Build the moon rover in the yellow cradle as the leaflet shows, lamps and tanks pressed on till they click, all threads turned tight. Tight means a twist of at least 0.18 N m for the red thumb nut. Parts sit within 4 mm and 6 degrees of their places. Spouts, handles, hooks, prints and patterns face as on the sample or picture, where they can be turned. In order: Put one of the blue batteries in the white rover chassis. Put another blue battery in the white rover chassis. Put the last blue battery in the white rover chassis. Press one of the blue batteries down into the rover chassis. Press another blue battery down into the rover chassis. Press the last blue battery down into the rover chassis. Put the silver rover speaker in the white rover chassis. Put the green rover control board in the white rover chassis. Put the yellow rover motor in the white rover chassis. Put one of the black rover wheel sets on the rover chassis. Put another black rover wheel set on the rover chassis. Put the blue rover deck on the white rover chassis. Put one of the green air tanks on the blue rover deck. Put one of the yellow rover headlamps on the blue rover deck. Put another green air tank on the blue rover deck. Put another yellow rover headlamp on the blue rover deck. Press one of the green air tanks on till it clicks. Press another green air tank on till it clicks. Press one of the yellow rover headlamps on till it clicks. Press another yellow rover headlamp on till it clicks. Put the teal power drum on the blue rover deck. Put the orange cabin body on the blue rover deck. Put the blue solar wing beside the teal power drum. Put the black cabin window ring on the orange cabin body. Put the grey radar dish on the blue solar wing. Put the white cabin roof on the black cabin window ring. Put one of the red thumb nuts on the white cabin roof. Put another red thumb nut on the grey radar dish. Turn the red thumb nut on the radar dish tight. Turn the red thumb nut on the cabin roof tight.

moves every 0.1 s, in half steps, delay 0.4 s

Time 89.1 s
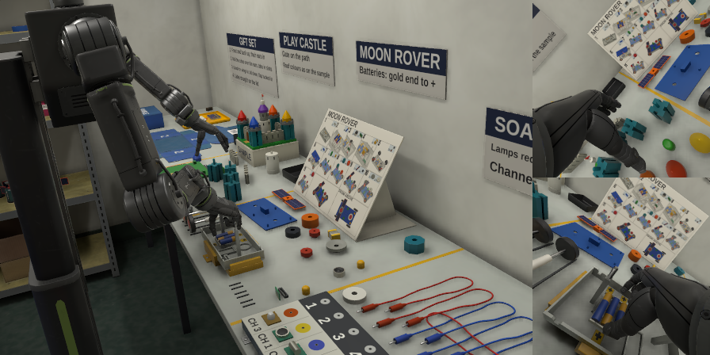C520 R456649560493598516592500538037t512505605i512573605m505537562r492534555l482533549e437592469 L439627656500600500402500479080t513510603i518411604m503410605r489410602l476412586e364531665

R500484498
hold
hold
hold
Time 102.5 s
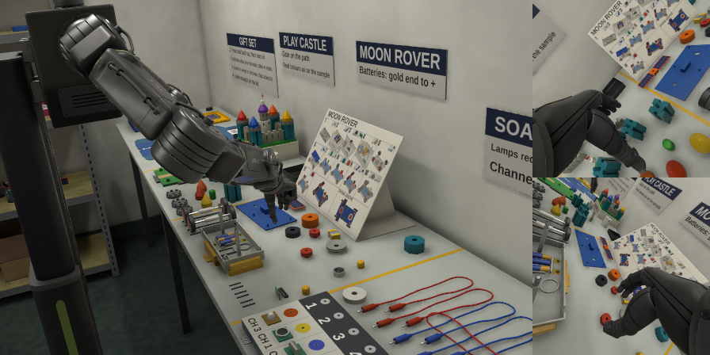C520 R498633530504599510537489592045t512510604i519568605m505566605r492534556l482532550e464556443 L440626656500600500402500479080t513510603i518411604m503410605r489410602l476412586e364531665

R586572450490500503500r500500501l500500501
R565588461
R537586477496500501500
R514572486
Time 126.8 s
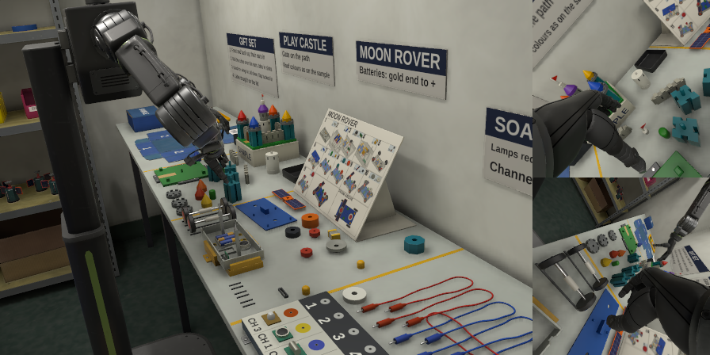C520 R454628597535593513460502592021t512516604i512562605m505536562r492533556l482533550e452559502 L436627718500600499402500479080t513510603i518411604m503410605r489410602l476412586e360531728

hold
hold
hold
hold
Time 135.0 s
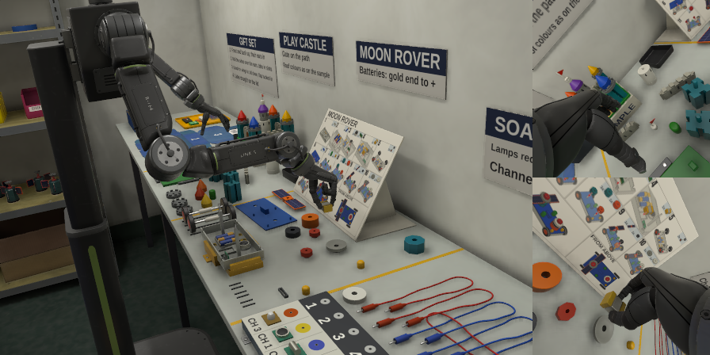C520 R521638558507598484593499538010t513523604i513554605m506537553r492534548l482534543e430588523 L436626722500600500402500479080t513510603i518411604m503410605r489410602l476412586e360531731

R425490482500450500500
R425490482500450500500
R425490482502448502500
R427490480502448502500
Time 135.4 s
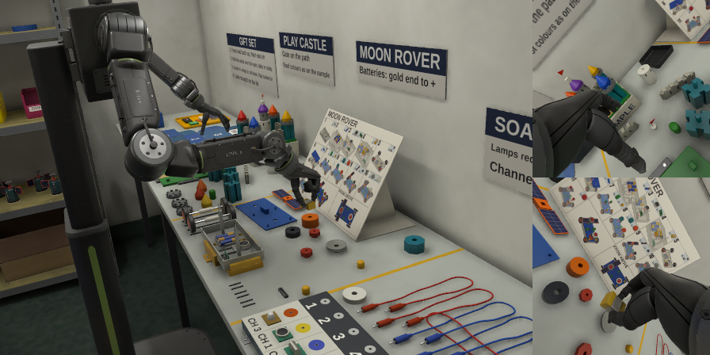C520 R509636556511598486578500563011t513523604i513554605m506537553r492535547l482535543e425579508 L436626722500600500402500479080t513510603i518411604m503410605r489410602l476412586e360531731

R427490480500448502500e518402441
R427490480500450500500e525398450
R427490482500450500500e537394459
R427490482500450502500e550388467
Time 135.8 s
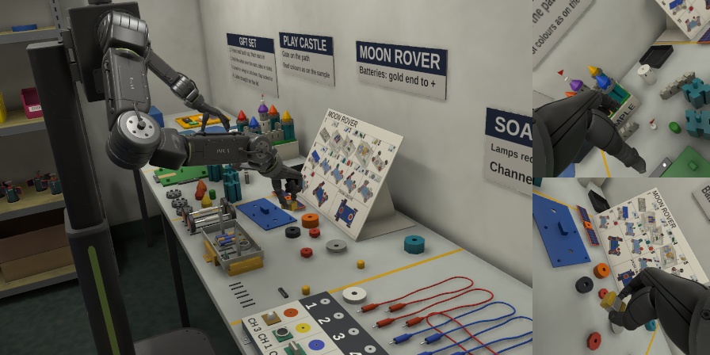C520 R497634553515598490556500583011t513523604i513554605m506537553r492535547l482535543e424565495 L436626722500600500402500479080t513510603i518411604m503410605r489410602l476412586e360531731

R427490482500450502500e552398479
R427490480500450502500e532420485
R427490482500450500500
R427490482502448500500e452496486
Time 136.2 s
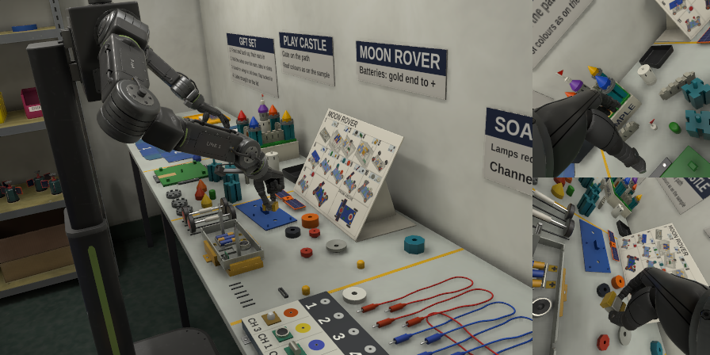C520 R485632551517598494530500595011t513523604i513554605m506537553r492535547l482535543e429548488 L436626721500600500402500479080t513510603i518411604m503410605r489410602l476412586e361531731

R427488482502448500500e424522488
R427488480500450500500e414534494
R429502480500450500500e421540501
R433528481498452500500e448540505
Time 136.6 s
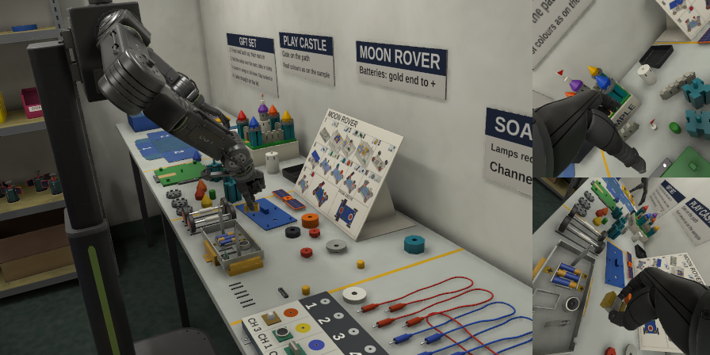C520 R473631548517598499501501600011t513523604i513554605m506537553r492535547l482535543e430539485 L436626722500600500402500479080t513510603i518411604m503410605r489410602l476412586e360531731

R445562485500462500500
R466598488500476500500
R483608494500488502500
R492594499
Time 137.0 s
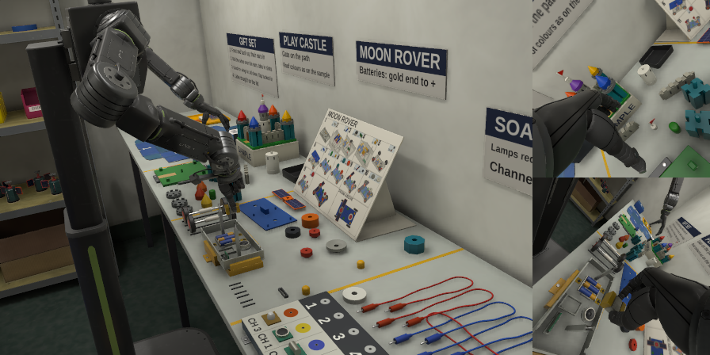C520 R461631546517598505473500596011t513523604i513554605m506537553r492535547l482535543e417545485 L435626721500600500402500479080t513510603i518411604m503410605r489410602l476412586e361531731

R496564501
R496538501
R498520500
hold
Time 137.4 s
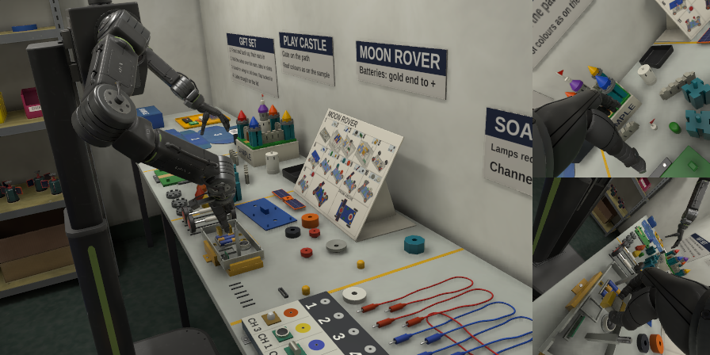C520 R457647544516598507462500593011t513523604i513554605m506537553r492535547l482535543e415556489 L436626721500600500402500479080t513510603i518411604m503410605r489410602l476412586e360531731

hold
hold
hold
R498506498
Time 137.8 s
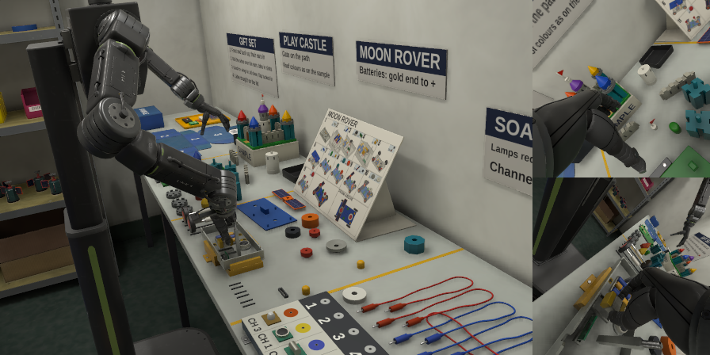C520 R457652545516599507462500593011t513523604i513554605m506537553r492535547l482535543e415561491 L436626722500600500402500479080t513510603i518411604m503410605r489410602l476412586e360531731

R498514498500498498500
R498514498
R498512498
R500506500500500500500
hold
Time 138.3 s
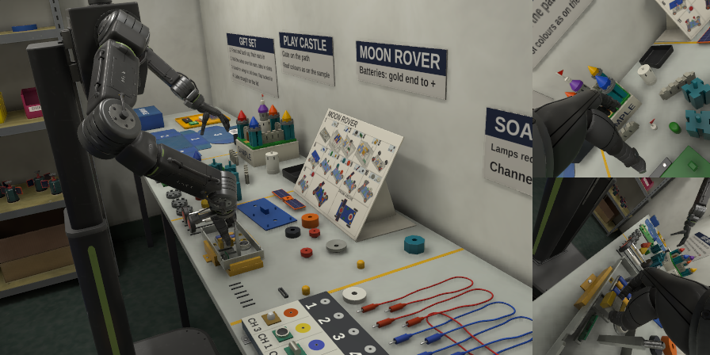C520 R457654544516599507462500592011t513523604i513554605m506537553r492535547l482535543e415561492 L436626722500600500402500479080t513510603i518411604m503410605r489410602l476412586e360531731

hold
hold
R498502498504500501500
R497504496510498501500
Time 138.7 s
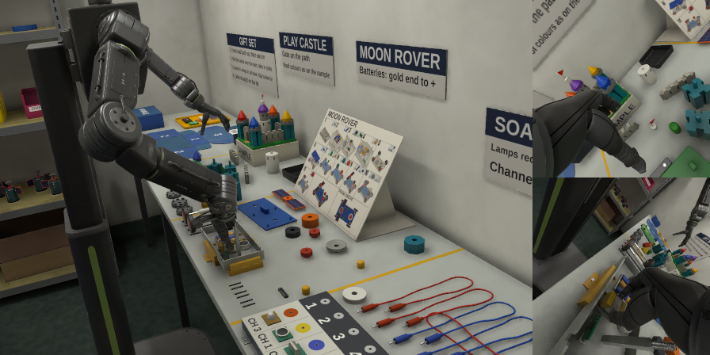C520 R457655545516598507461500592011t513523604i513554605m506537553r492535547l482535543e415563492 L436626722500600500402500479080t513510603i518411604m503410605r489410602l476412586e360531731

R499506496514498502500
R499508496514498502500
R500510498510498501500
R498510500
hold
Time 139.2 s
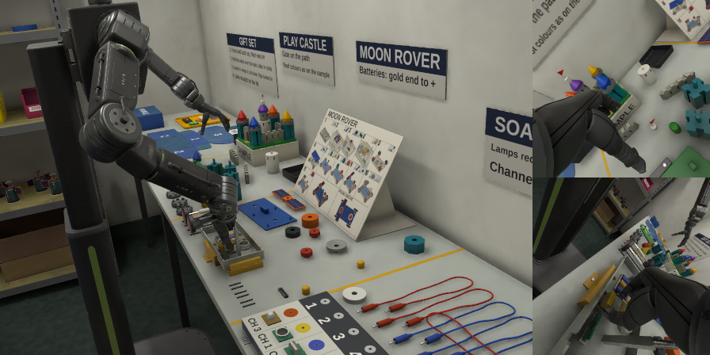C520 R457656544516598510461497592011t513523604i513554605m506537553r492535547l482535543e414564493 L436626722500600500402500479080t513510603i518411604m503410605r489410602l476412586e360531731

Rt500508499i501492498r500501500
Rt500503500i500497500
Rt500499500i500501500r500499500
Ri500501500r500499500
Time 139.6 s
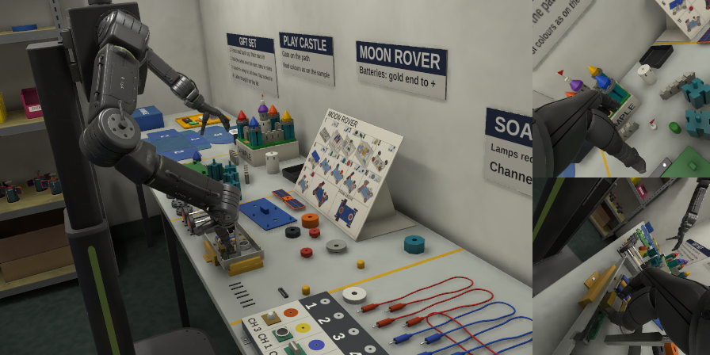C520 R457657544515598515460492591011t513523604i513554605m506537553r492535547l482535543e413567495 L436626722500600500402500479080t513510603i518411604m503410605r489410602l476412586e360531731

Rt500498499i500502499
Rt500498500i500502500
Rt500497500i500503500
Rt500498500i500503500m500499502r500500501l500500501
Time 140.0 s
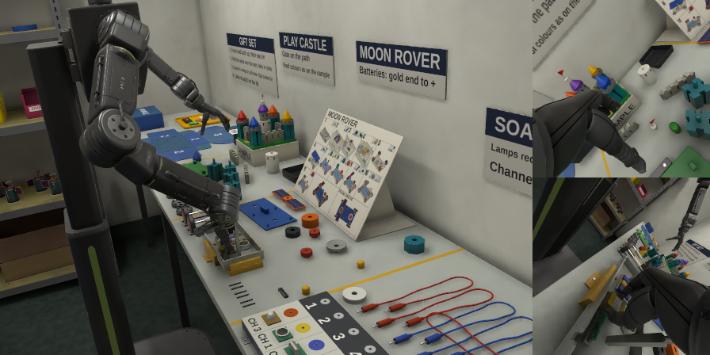C520 R457657544515598515460492591013t512521604i512556606m506537553r492535548l482535543e413567495 L436626722500600500402500479080t513510603i518411604m503410605r489410602l476412586e360531731

Rm500500505r500498502l501498502
Rm500499506r500499505l500499504
Ri500501500m500500505l500499503
Rm500500504r500500503
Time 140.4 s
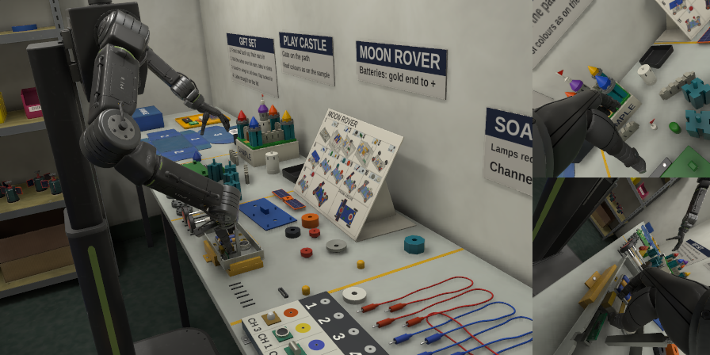C520 R457657544515598515460492591016t512519604i512559605m506537553r492535548l482535543e413567495 L436626722500600500402500479080t513510603i518411604m503410605r489410602l476412586e360531731

Rm500500502r500500502l500500501
Rt500500501m500500502r500500502l500500501
Rl500500501
Rr500501502l501500503
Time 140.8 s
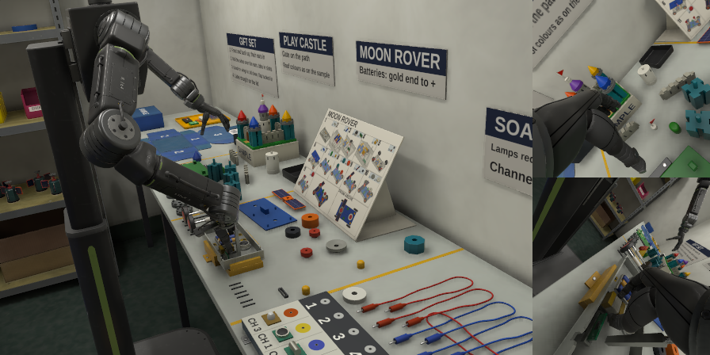C520 R457657544515598515460492591017t512518604i512561605m506537560r492533552l482533547e413567495 L436626722500600500402500479080t513510603i518411604m503410605r489410602l476412586e360531731

hold
R500488498
R498470498
R500442498
R500412498
R498392500e506414457
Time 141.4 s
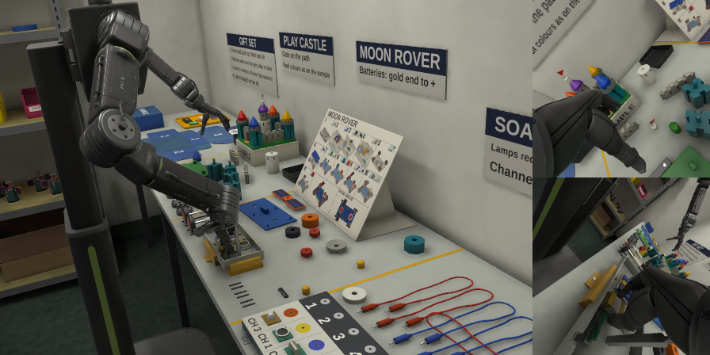C520 R457657544515598515460492591018t512518605i512561605m506536562r492534555l483533550e413566495 L436626722500600500402500479080t513510603i518411604m503410605r489410602l476412586e360531731

R496382503e501410460
R496392503e484434472
R498412502e466464485
R498440500e467488494
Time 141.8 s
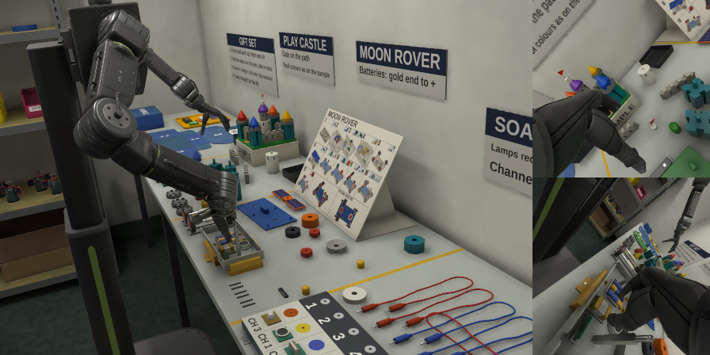C520 R457645544515598515460492591018t512518605i512561605m506536562r492534556l483533550e413557489 L436626722500600500402500479080t513510603i518411604m503410605r489410602l476412586e360531731

R498466498
hold
R500496498
hold
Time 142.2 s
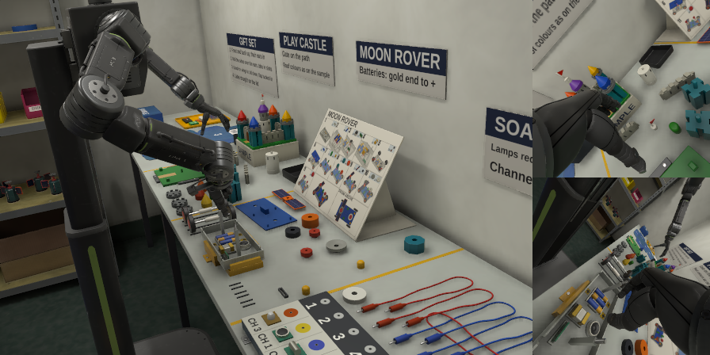C520 R457629545515598515460492591018t512518605i512561605m506536562r492534556l483533550e410548485 L436626722500600500402500479080t513510603i518411604m503410605r489410602l476412586e361531731

hold
Rt500499500i500501500m500500501
Rt500493501i501508502m499501511
Rt500483501i502518501m498508527
Rt500476499i504521499m497536539
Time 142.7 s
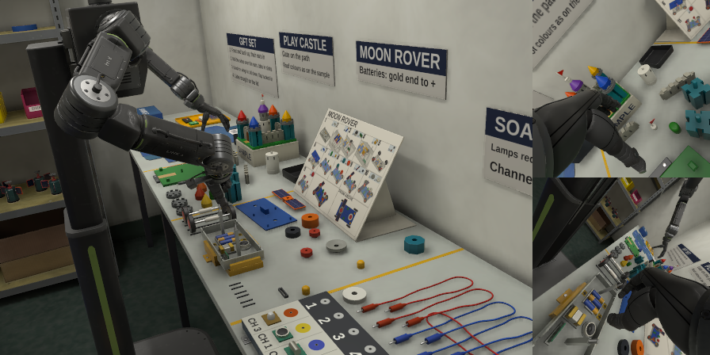C520 R457628544515598515460492591018t512518605i512561605m506536562r492534556l483533550e409548485 L436626722500600500402500479080t513510603i518411604m503410605r489410602l476412586e360531731

Rt501478497i505520497m500549531
Ri506512498
Ri504506499m503524502
hold
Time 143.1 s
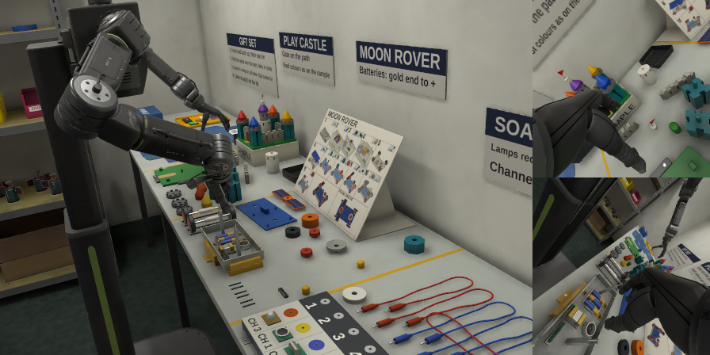C520 R457628544515598515460492591045t512503606i514577606m504545590r492534556l483533550e409548485 L436626722500600500402500479080t513510603i518411604m503410605r489410602l476412586e360531731

Rt500499500
Rm500501500
hold
hold
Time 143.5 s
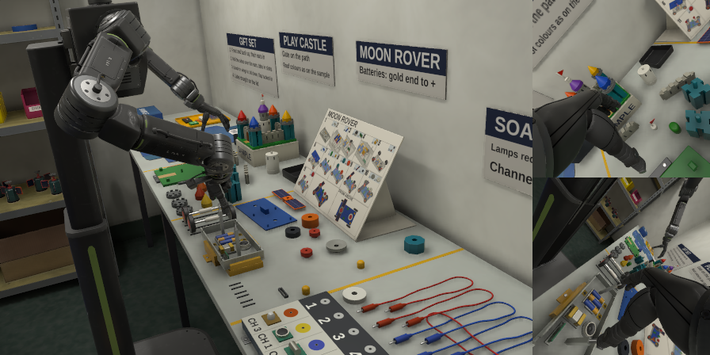C520 R457628544515598515460492591080t513490603i520590604m505588605r492534556l483533550e409548485 L436626722500600500402500479080t513510603i518411604m503410605r489410602l476412586e360531731

R504500514500508500500t500510501i500494501m500494500e491516507
R508502529500518502500t500516501i500489501m500488500e486530512
R513502551498530502500t500515501i500488501m500488500e490536516
R517504564497538505500t500512500i500488500m500488500
R518504574497544505500t500513500i500489500m500488500
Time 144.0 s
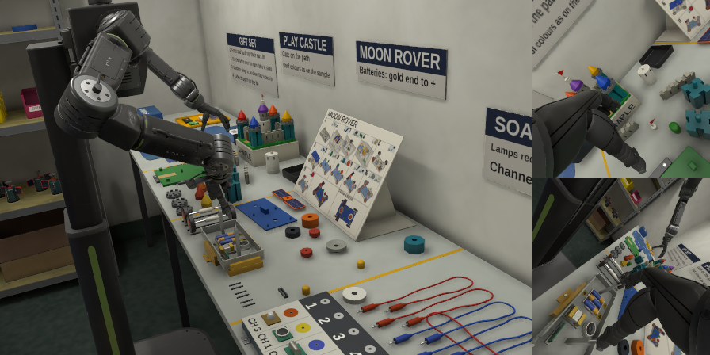C520 R457628545515598515461492592080t513491604i520588605m505588605r492534556l483533550e408549486 L436626722500600500402500479080t513510603i518411604m503410605r489410602l476412586e360531731

R517506578497548505500t500513500i500489500m500488500
R513506581499550504500t500511500i500489500m500488500
R509504582499548504500t500503500i500489500m500489500
R507504582499548504500t500502500i500494500m500495500
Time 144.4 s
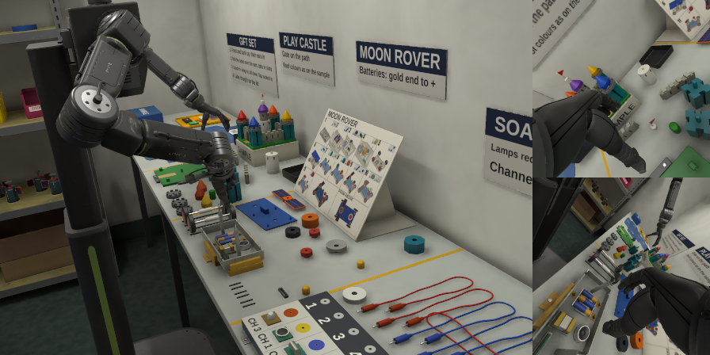C520 R460629554515598510480493598050t513509605i520572606m505572605r492534556l483533550e408554488 L436626722500600500402500479080t513510603i518411604m503410605r489410602l476412586e360531731

R505504580499548506500i500499500m500499500
R503504578501550506500t500507499i500498499m500498499r500500499l500500499
R499504579501550506500t499500500i500499500m500499500r500499500l500499500
R494504577501550506500t500503499i500496499m500497499r500500499l500500499
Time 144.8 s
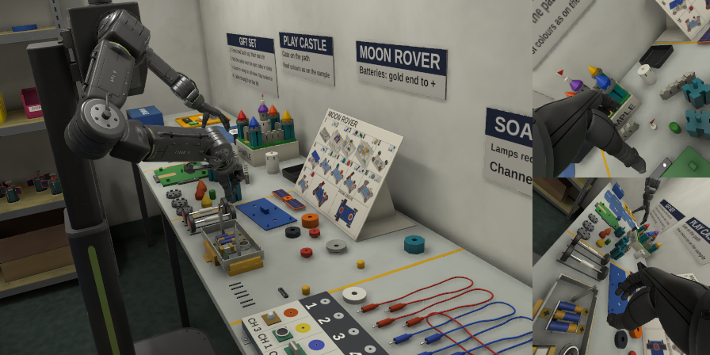C520 R462630567514599504507495600028t513518605i520559606m505559605r492534556l483533550e407564493 L436626722500600500402500479080t513510603i518411604m503410605r489410602l476412586e360531731

R492504578501550506500t500499500i500499500m500499500r500500501l500500501
R488504576501548506500
R486504577501548504500m500501501
R482504573501548506500e439538617
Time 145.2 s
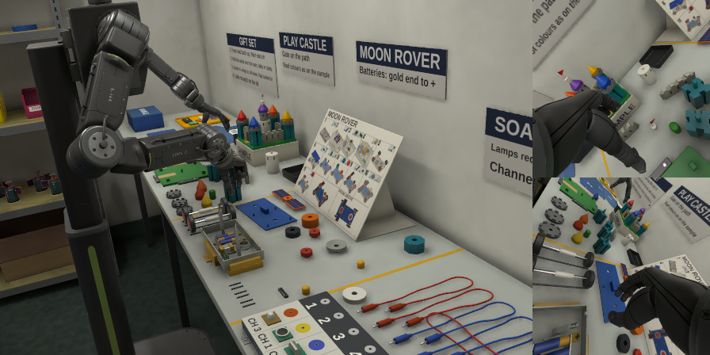C520 R463631580511599500535496593024t513521604i520558605m505558605r492534555l482533550e398579508 L436626722500600500402500479080t513510603i518411604m503410605r489410602l476412586e360531731

R478506574501548506500i500501500e451526602
R474506572501548506500r500500499l500500499e461516586
R469506571503548506500e466510577
R467504569503548504500e466504573
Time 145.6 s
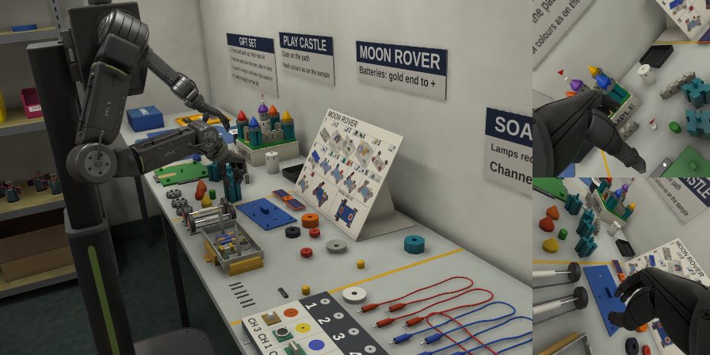C520 R461632594507600498560497580024t513521604i520557605m505558605r492534556l482533551e387589528 L436626722500600500402500479080t513510603i518411604m503410605r489410602l476412586e360531731

R463510570505548503500e469502569
R464532563505544503500e479500555
R465556555505538503500e494504541
R477566536502526502500e512508514
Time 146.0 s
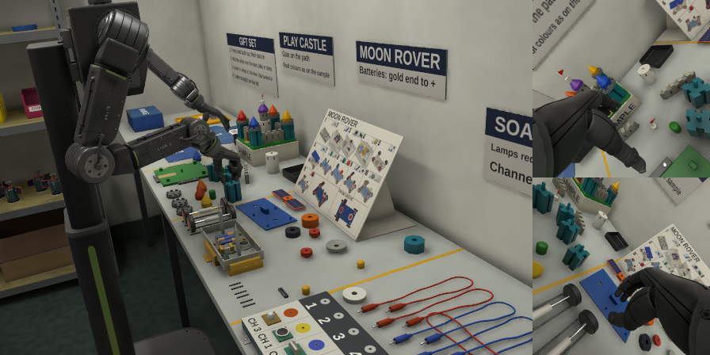C520 R456633606502600498580499560024t513521604i520558605m505558606r492534555l482533550e381591542 L435627722500600500402500479080t513510603i518411604m503410605r489410602l476412586e361531731

R486562518e527512494
R495544505e530510484
R498526498e526508482
Re516504488
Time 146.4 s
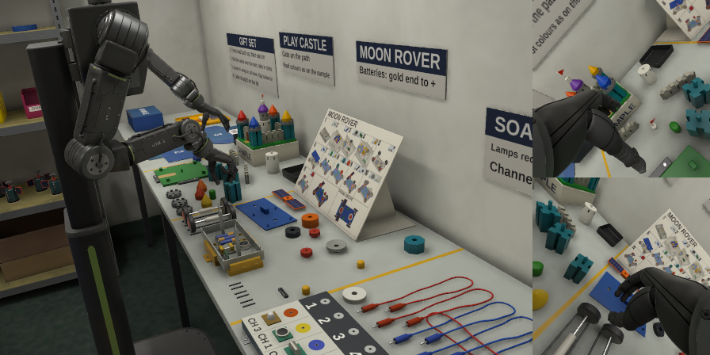C520 R450641616500600499592500540024t513521604i520558605m505558606r492534555l482533550e379592550 L435627722500600500402500479080t513510603i518411604m503410605r489410602l476412586e361531731

hold
hold
hold
hold
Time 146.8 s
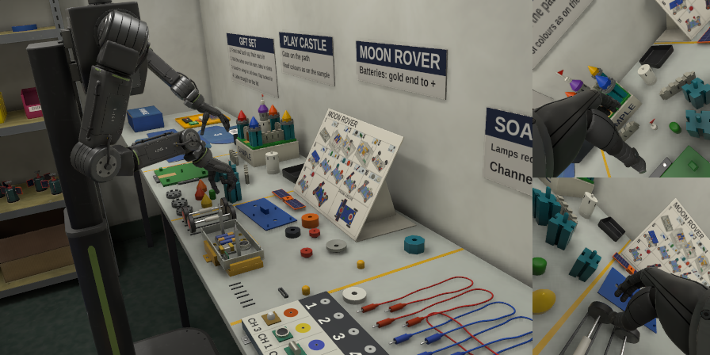C520 R450646617500600499592500538024t513521604i520558605m505558606r492534555l482533550e384593547 L436626722500600500402500479080t513510603i518411604m503410605r489410602l476412586e361531731

R499516496e515504490
R499532496502500502500e530508482
R499540496e541510476
R500538498t500502500i500498500m500497499e541510478
R499528496t500508500i500492500m500494499e538506483
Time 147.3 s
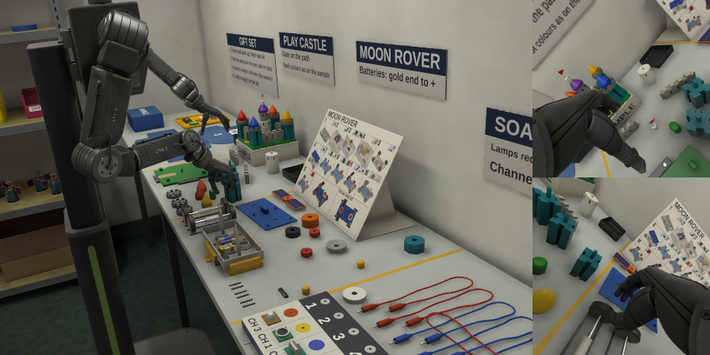C520 R450647617500600500592500538024t513521604i520558605m505558606r492534555l482533550e385593547 L435627722500600500402500479080t513510603i518411604m503410605r489410602l476412586e361531731

R499518496t500507500i500491500m500495500e528504486
Rt500504500i500495500m500496500e517502492
R500504498i500498500m500496500
Rm500499500
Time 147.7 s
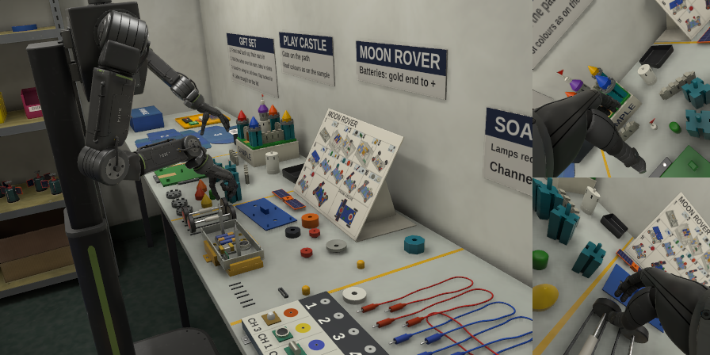C520 R450653617499600500592500538022t513522604i520557605m505557605r492534555l482533550e391595543 L436626722500600500402500479080t513510603i518411604m503410605r489410602l476412586e361531731

Rt501506498i499496499m500498499r500500499
Rt501512496i499494498m500497498r500500497l500500498
Rt501513496i499493498m500495498l501500498
Rl501500498
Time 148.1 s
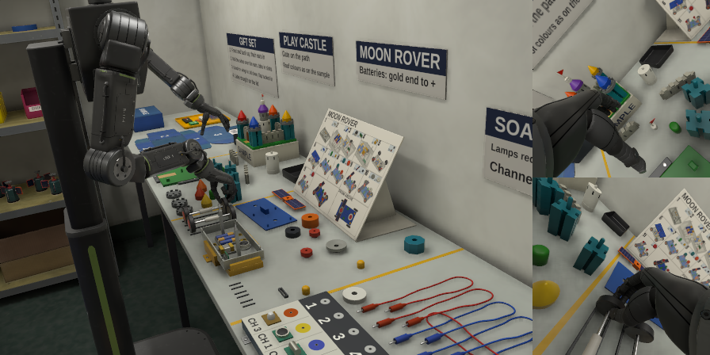C520 R450655617499600500592500538012t513526604i520551606m505551605r492534555l482533550e393595542 L435627722500600500402500479080t513510603i518411604m503410605r489410602l476412586e361531731

Rm499495498r500500498l501500498
Rr500500498
Rr500500498l500500498
R499488496e507500493
